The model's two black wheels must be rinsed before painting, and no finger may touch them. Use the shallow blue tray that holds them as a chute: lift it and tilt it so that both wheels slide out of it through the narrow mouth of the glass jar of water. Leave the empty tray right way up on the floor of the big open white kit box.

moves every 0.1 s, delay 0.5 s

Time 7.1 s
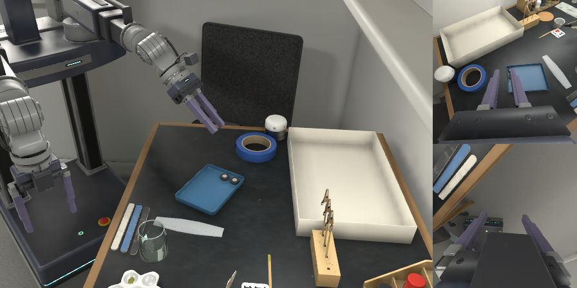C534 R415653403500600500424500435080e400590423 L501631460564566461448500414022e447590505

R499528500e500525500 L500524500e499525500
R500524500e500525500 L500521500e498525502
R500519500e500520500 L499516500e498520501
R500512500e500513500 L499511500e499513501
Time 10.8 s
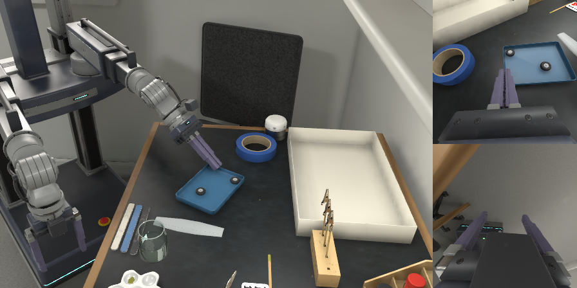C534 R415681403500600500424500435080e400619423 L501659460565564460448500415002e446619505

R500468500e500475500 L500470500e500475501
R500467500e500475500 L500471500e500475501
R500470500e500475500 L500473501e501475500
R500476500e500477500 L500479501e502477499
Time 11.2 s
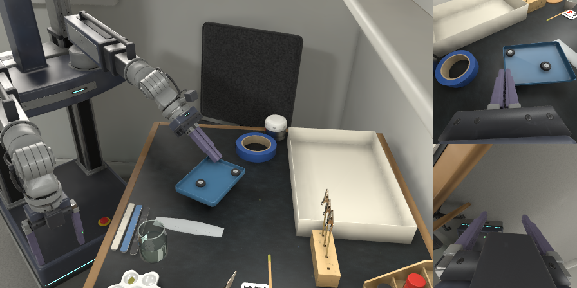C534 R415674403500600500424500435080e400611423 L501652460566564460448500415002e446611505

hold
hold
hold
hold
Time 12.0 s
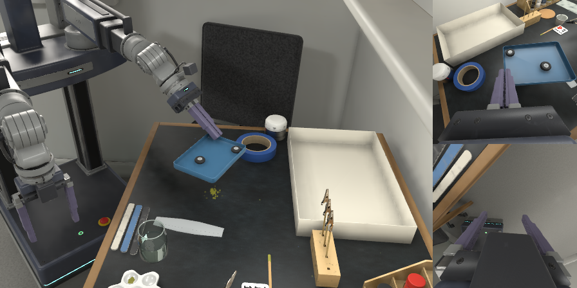C534 R415658403500600500424500435080e400595423 L501636460565564460448500415002e446595505

L494502493492496507500
L489502488489496511500
L483502482486496513500
L479500478485499513500
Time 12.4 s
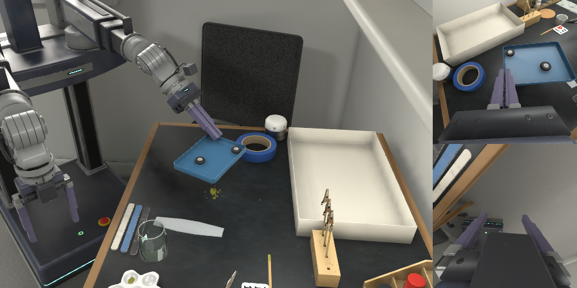C534 R415658403500600500424500435080e400596423 L501636460565564460448500415002e446596505

L474498473484501514500
L471496470484504514500
L469495468486506514500
L468494467487507514500
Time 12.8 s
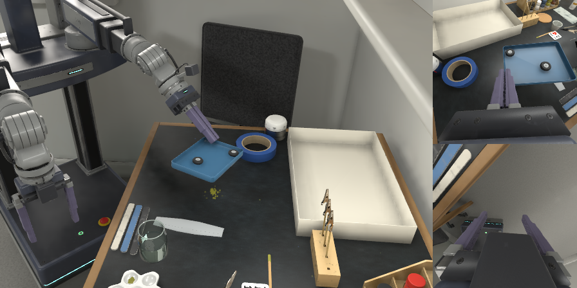C534 R415658403500600500424500435080e400596423 L499637457561566456453485413002e446596505

L467494466488508515500
L467495465490509516500
L467496465491509516500
R500499500 L468496465493508517500
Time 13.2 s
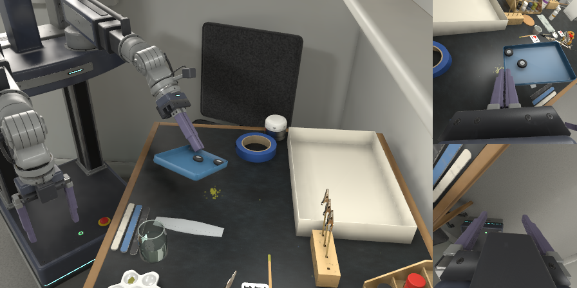C534 R415658403500600500424500435080e400596423 L489637446548565441457459419002e445596503

L469496465494508518500
L470496466496507519500
L471496467497506520500
L473495468498504520500
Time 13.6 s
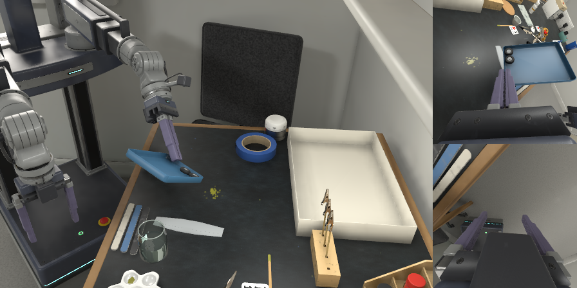C534 R415658403500600500424500435080e400596423 L476635433528563428459440431002e445596500

L476494470498502521500
L478492473498501521500
L482489477497499520500
L487485482496496519500
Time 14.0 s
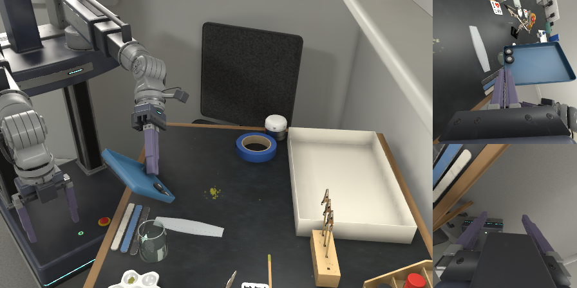C534 R415658403500600500424500435080e400596423 L465634419506562422469426440002e447596491

L491485488496495517500
L495486494496495513500
L498490498497497508500
L500494500
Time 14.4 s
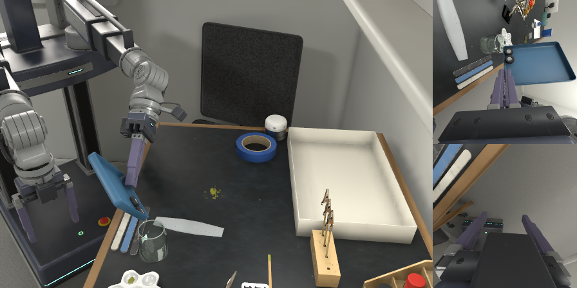C534 R415658403500600500424500435080e400596423 L456633409489559420486420442002e450596480

hold
hold
hold
R500503501e500504500 L500503501e499504501
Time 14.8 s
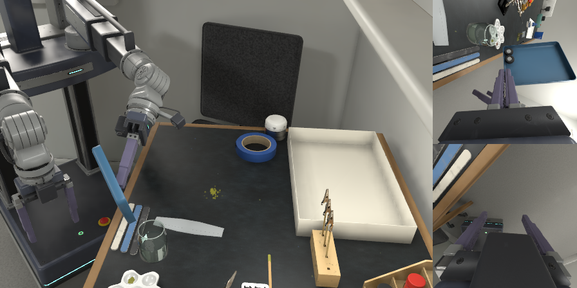C534 R415658403500600500424500435080e400596423 L453628403481552417508416446002e452596477

R500510501e500511500 L500509501e499511501
R500514500e500515500 L500514500e499515500
R500512500e500513500 L500511500e499513500
hold
hold
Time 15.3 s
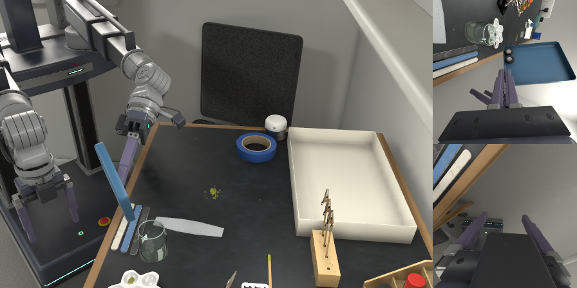C534 R415658403500600500424500435080e400596423 L453627403481550416511416448002e452596477

hold
hold
hold
L501499499
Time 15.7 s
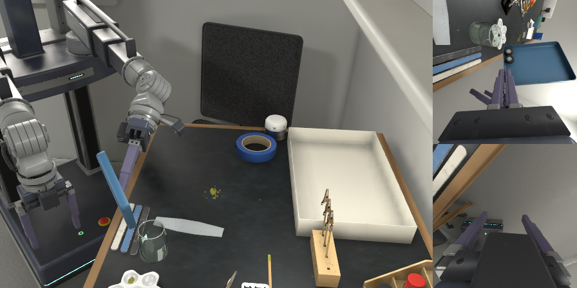C534 R415663403500600500424500435080e400600423 L453632403481550416511416448002e452600477

L503499496
L506498493
L508498491499499501500
L508497491500497504500
L506496492500494509500
L504495494501492513500
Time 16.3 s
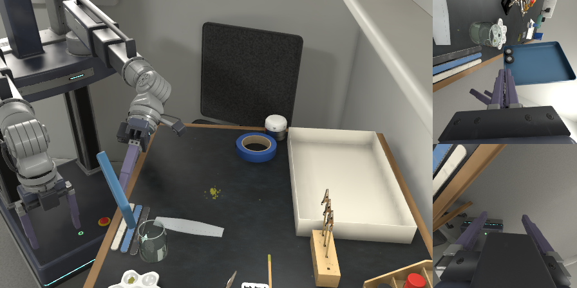C534 R415663403500600500424500435080e400600423 L453632403481550416511416448002e452600477

L503495495501490516500
L502496496502490516500
L502497496502490515500
L502497497502492512500
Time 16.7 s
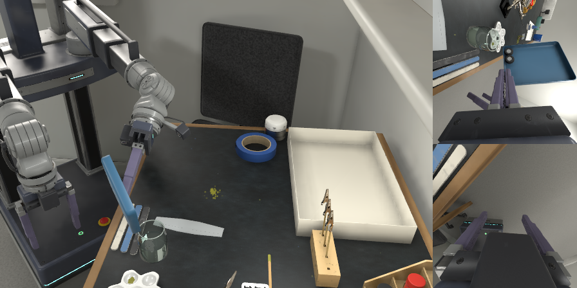C534 R415663403500600500424500435080e400600423 L455632399481550415513416448002e454600474

L502497498501494510500
L501497499500495508500
L501497499500495507500
L501497500500496506500
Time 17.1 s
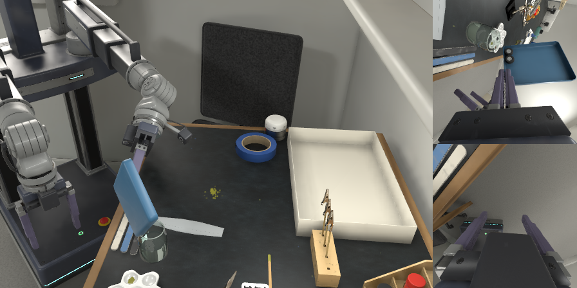C534 R415663403500600500424500435080e400600423 L457630397482548414535422449002e455600472

L501497500500496506500
L501497500500497506500
L501497499500496506500
L502497499500496506500
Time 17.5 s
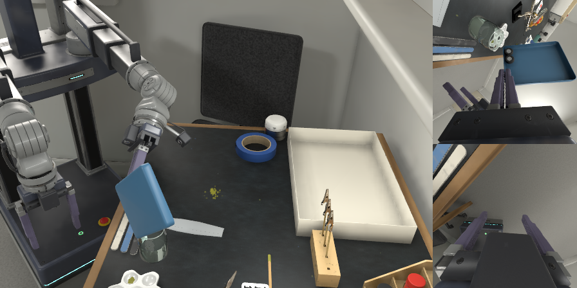C534 R415663403500600500424500435080e400600423 L458630396483547413551429452002e455600472

L501497499500496506500
L501497500500496506500
L501497500500496505500
L502497499500496506500
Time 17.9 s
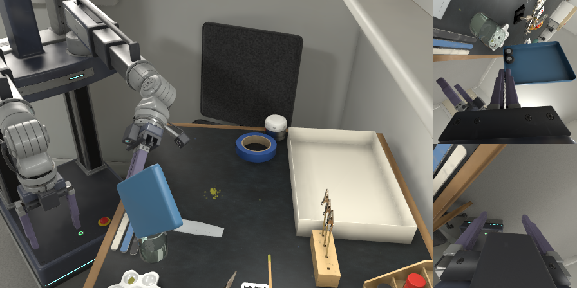C534 R415663403500600500424500435080e400600423 L458629396484546412559434454002e455600472

L502496499500496506500
L502496499499496506500
L502495500499496506500
L502494501498495508500
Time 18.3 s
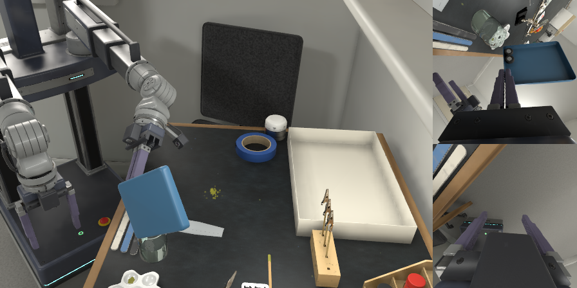C534 R415663403500600500424500435080e400600423 L458629395485545412566438457002e455600472

L503492501498494510500
L504489501496493511500
L504487501496493512500
L503490501497495509500
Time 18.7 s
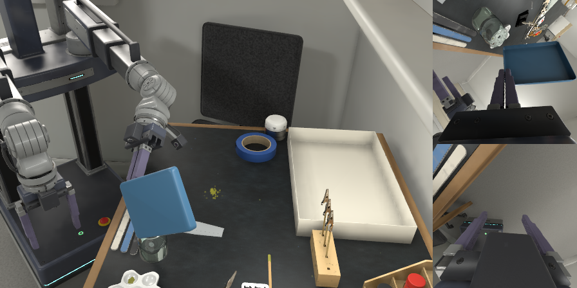C534 R415663403500600500424500435080e400600423 L459628394486543411574444461002e455600472

L501494501498498504500
hold
hold
L500499501
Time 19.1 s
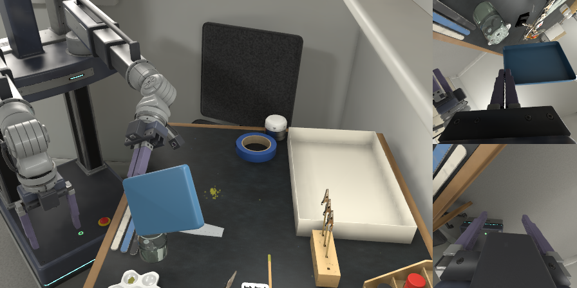C534 R415663403500600500424500435080e400600423 L460626395488540409581452467002e455600473

hold
L499502500501502497500
L497507500503505492500
L495511500504510485500
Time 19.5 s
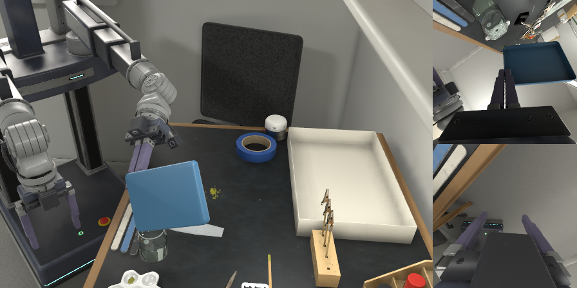C534 R415663403500600500424500435080e400600423 L461623395489536407587459474002e455600474

L493513502504513478500
L496512505502515474500
L501510509501514473500
L511507514500512472500
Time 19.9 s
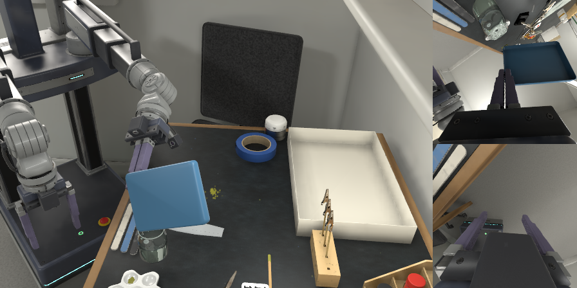C534 R415663403500600500424500435080e400600423 L461623395489536408587458473002e455600474

L520505519499509471500
L532504524499505470500
L543504528500501469500
L553504530502497470500
